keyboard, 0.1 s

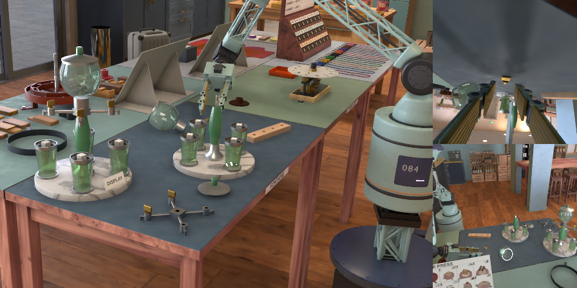R 10 695 2194, -16 45 -88, 98 0 -18, 46. Camera 738, 2 36 93, 100 -5 0

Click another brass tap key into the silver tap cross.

> f1 x1
